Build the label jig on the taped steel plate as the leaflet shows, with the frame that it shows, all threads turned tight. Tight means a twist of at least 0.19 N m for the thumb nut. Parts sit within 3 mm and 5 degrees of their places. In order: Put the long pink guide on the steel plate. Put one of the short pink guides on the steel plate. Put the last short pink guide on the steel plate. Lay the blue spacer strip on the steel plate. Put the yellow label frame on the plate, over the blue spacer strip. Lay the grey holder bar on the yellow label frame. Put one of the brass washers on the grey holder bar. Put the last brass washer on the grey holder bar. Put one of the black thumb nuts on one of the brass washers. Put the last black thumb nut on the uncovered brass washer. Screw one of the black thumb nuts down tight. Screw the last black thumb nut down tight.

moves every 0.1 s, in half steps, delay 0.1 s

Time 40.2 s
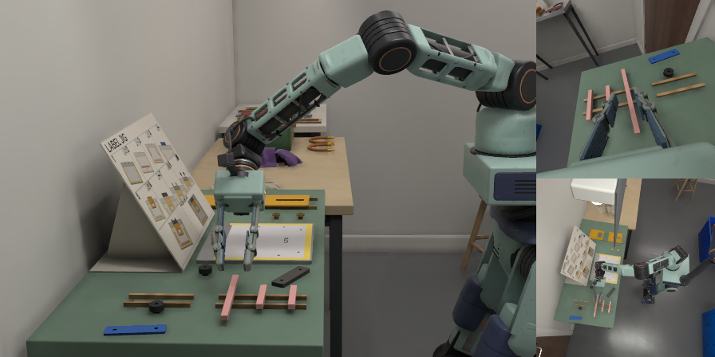C514 R481611566495563422400500507036e553517597

R494534481
R497528484
R498522486
R499516490
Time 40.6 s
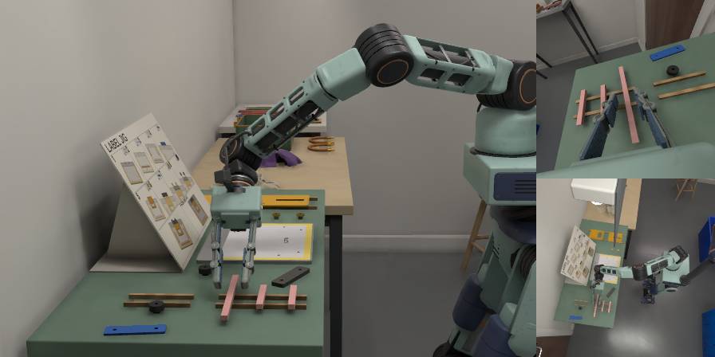C514 R480618562496563422400500506036e552523596

R499508496
hold
R500500500
R500500500500500500464
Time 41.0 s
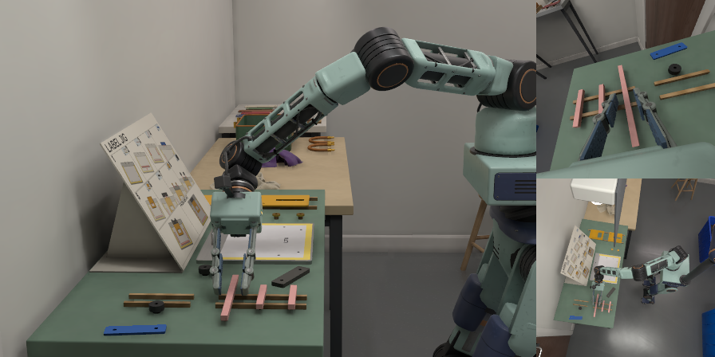C514 R480620561495563422400500506036e552525596

hold
R500500500
hold
hold
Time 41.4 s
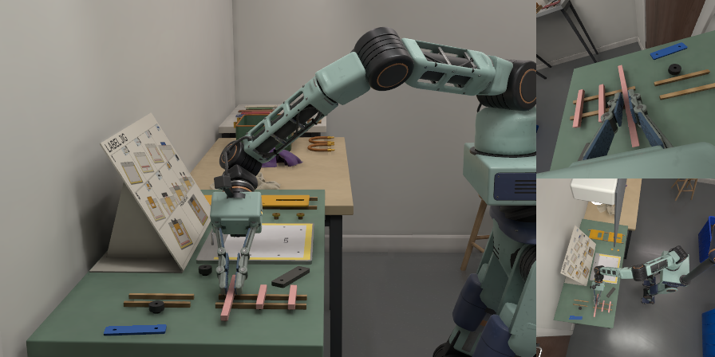C514 R480620561495563422400500506011e552525596

hold
R500498500
R500488500
R500478500
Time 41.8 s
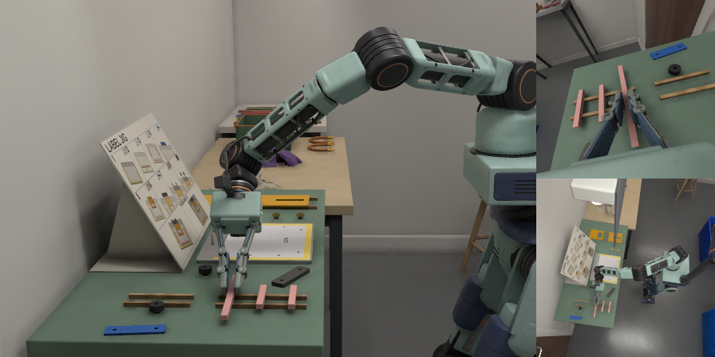C514 R480620561495563422400500506011e552525596

R500464500
R500454500
R500458500
R500470500
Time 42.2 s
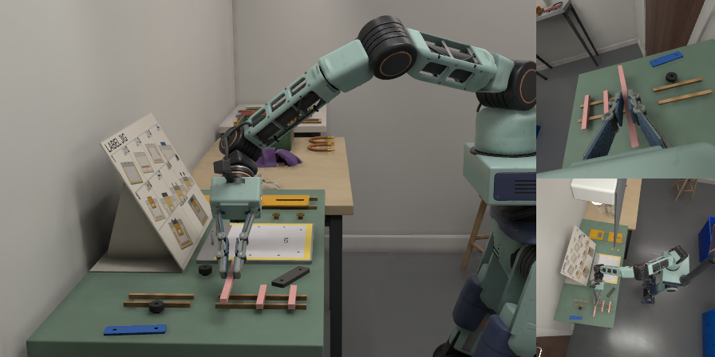C514 R480611561495563422400500506011e553519596

R500484500
hold
hold
hold
R505500511
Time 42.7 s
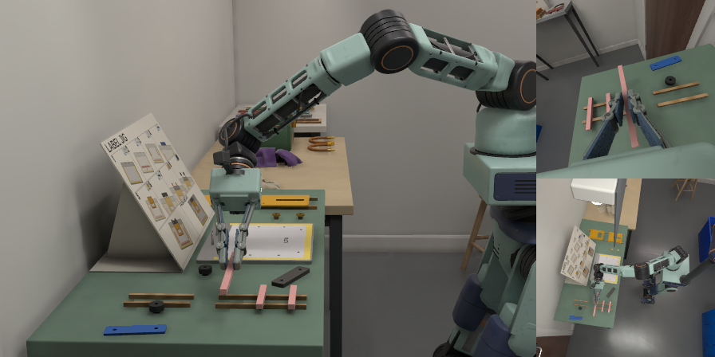C514 R480609561495563422400500506011e554517596

R513498528
R523496554e502486506
R532494578e500482513
R539492595e496478522
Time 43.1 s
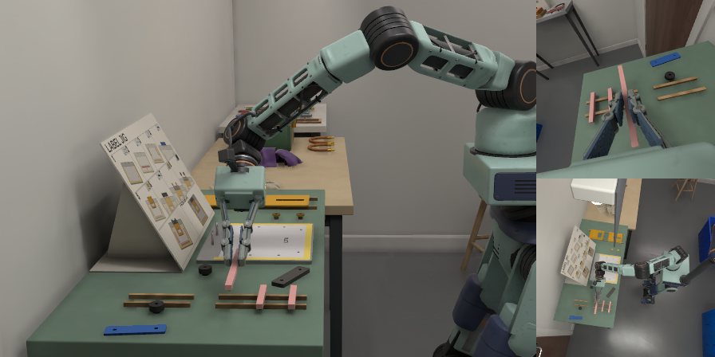C514 R483608567495563422400500507011e554515597

R542494604
R543496606
R544500606
R544504606e483498534
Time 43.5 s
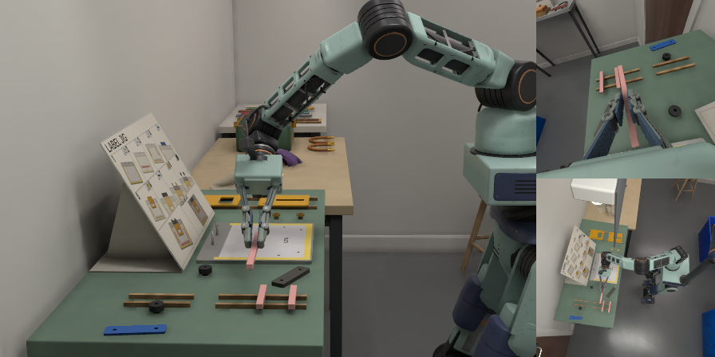C514 R491607589495562422400500507011e553510603

R544506606502500499500
R544508606
R543510606
R542512604e474520552
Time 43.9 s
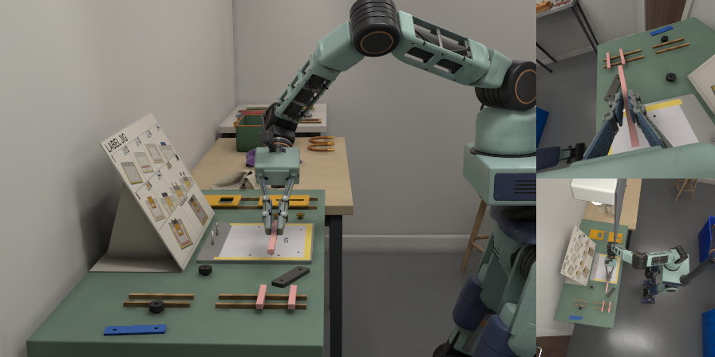C514 R501608611494563422400500507011e549510611

R542516598e475520556
R541520594e478506573
R534520586e482506572
R525524563
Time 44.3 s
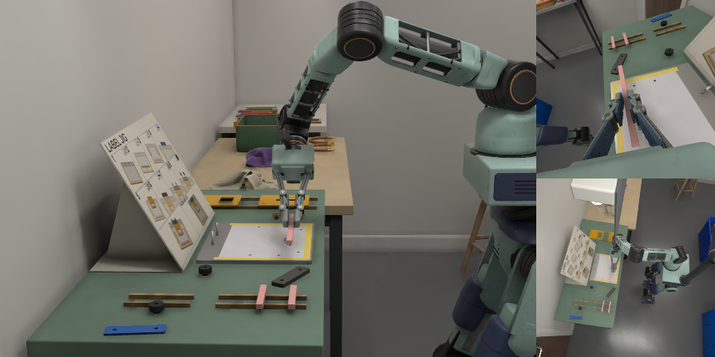C514 R510611633494563422400500507011e543512625

R515528535
R507526515
R502516506
hold
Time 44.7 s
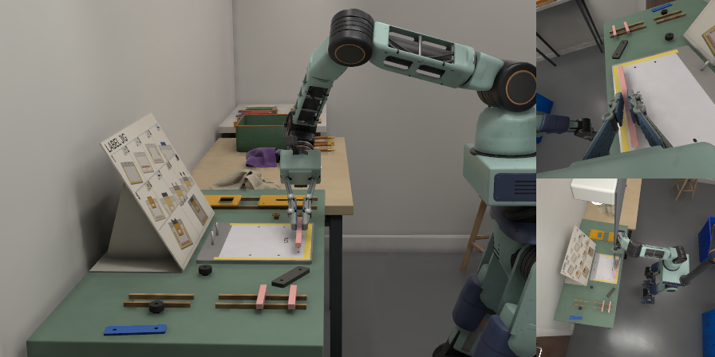C514 R514616642495563422400500507011e541516633

R500502500
hold
hold
R500502500500502500500
R502506499500504500500
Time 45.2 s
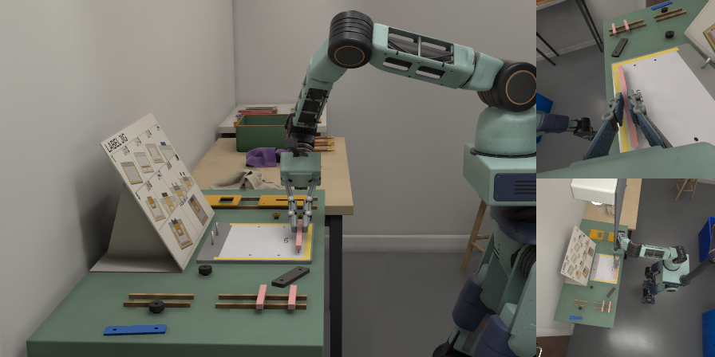C514 R514617643495563422400500507011e540517633

R502508499
R500510500
R500510500
R500510500
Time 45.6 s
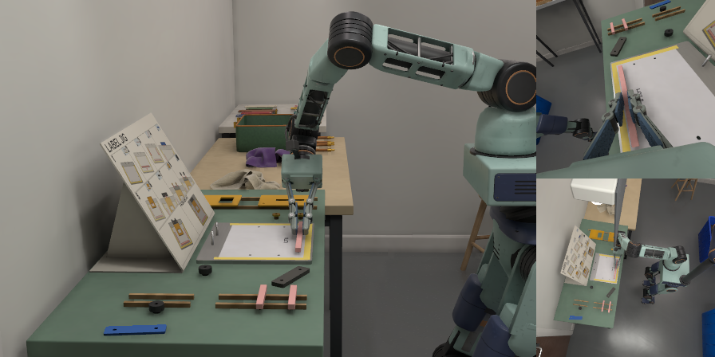C514 R514619642493563422400500508011e540518633

R500506500
hold
hold
R500502500500500500516
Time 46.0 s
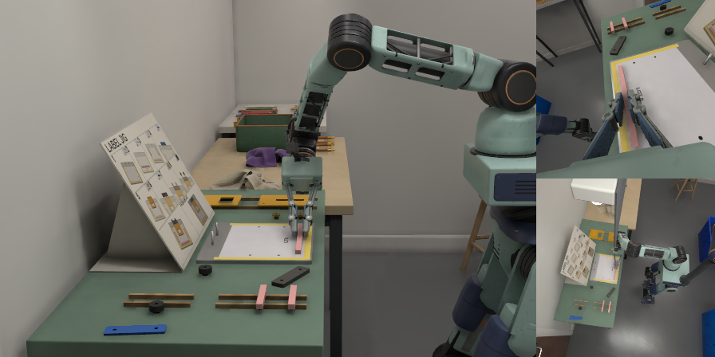C514 R514620642493563422400500508011e540519634

hold
R500500500
hold
hold
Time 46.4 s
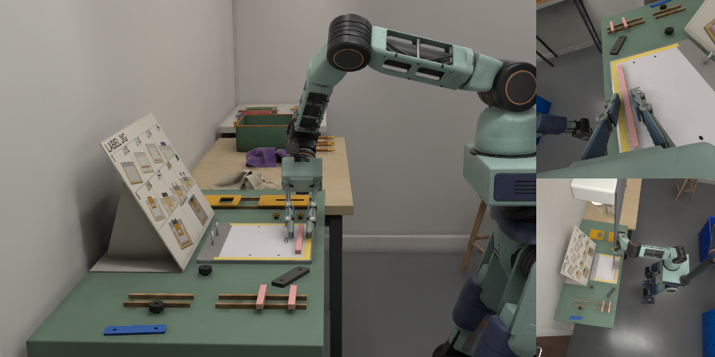C514 R514620642493563422400500508027e540519634

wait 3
R499492502
R499484504
R501472502
R502466491
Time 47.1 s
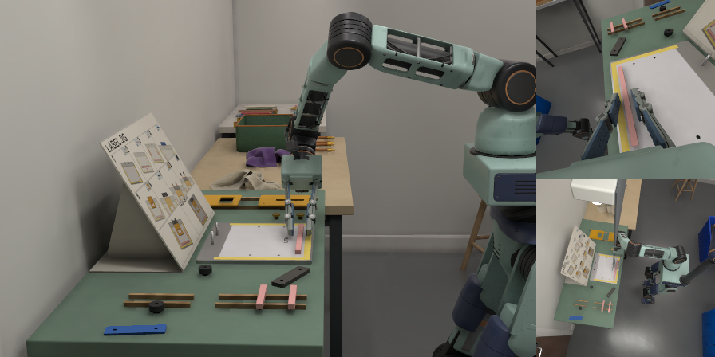C514 R514618643493563422400500508027e540517634

R499468461502500499500e516470462
R494472431e521468439
R492478404e527466431
R491484394e533466429
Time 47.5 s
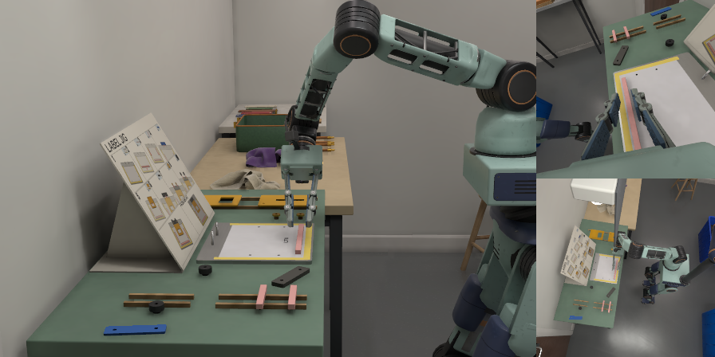C514 R514612635493563423400500509027e544511626

R491486388e537468428
R491488388502500499500e540472433
R491492386e542474437
R491494388e541480442
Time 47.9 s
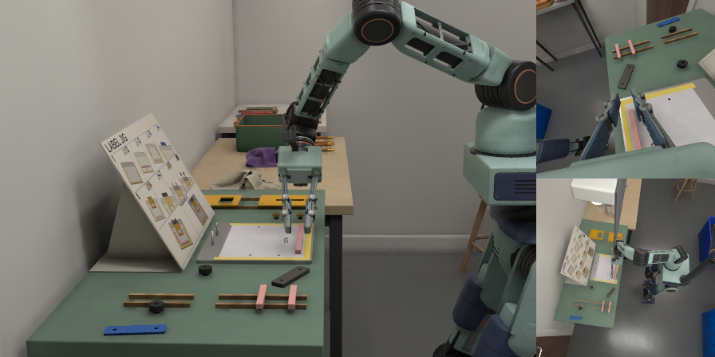C514 R512608611494564424400500508027e552504611

R492496390500498500500e540484444
R491496388501498502509e539488449
R491500388e538490453
R492502390e537496455
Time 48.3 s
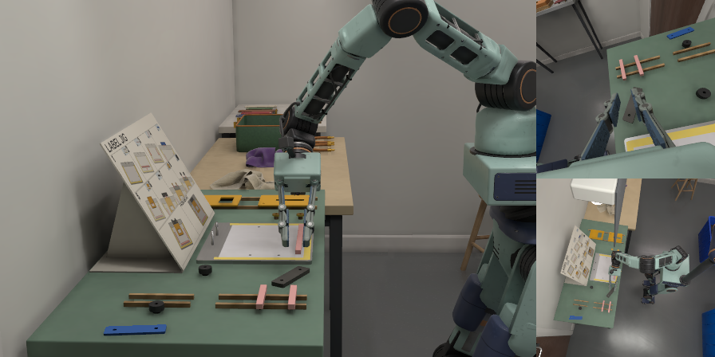C514 R510608587495565424400500507029e560500599

R493502395500500500500e533500459
R493502408
R494502431
R496502459
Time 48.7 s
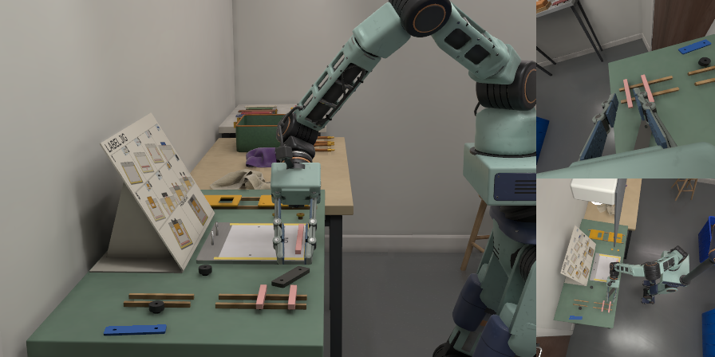C514 R509608564495565424400500507036e567500590

R499500484
hold
R500500500500500500500
hold
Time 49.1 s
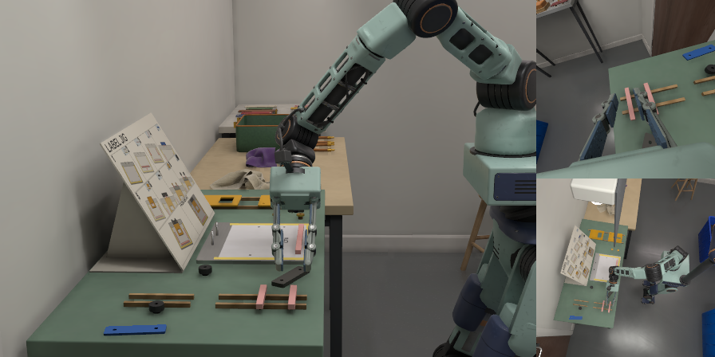C514 R508609558495565424400500507036e569500588

R500502500
R499508498
R499518496
R498530494502502499500
R498538492
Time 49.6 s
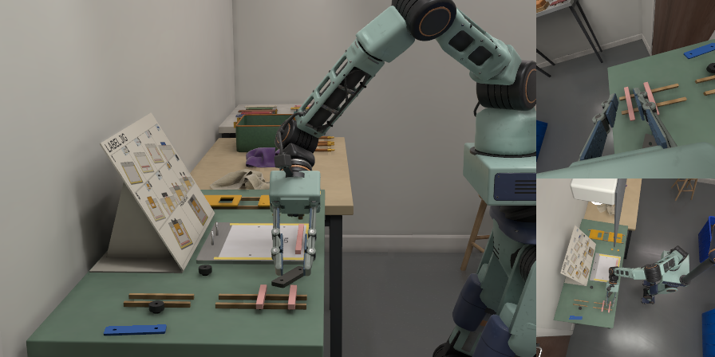C514 R508611558495565424400500507036e568502588

R499536490
R499530490
R500520492
R500514494
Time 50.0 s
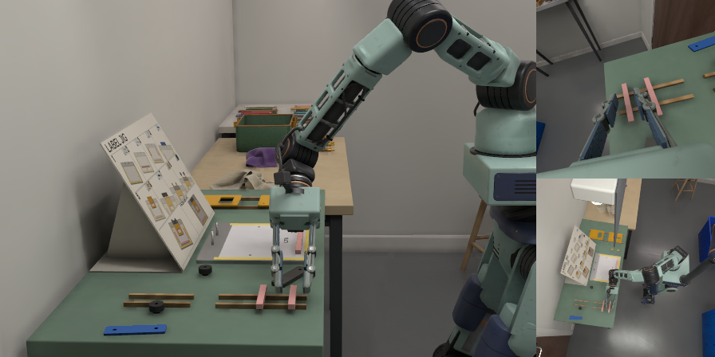C514 R508618556495566425400500507036e566507587

R499508498
hold
hold
R500500500500500500464
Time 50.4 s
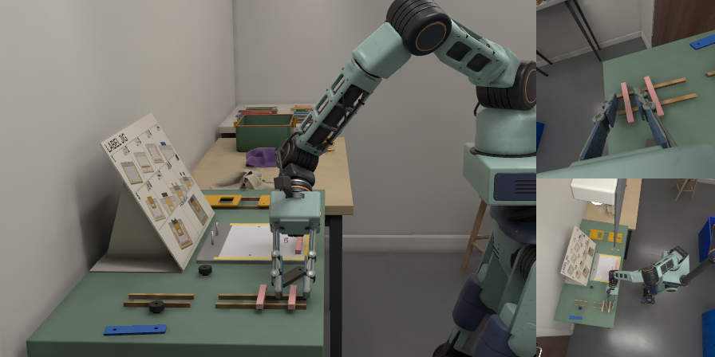C514 R508620555494566425400500508036e566508586

hold
hold
hold
hold
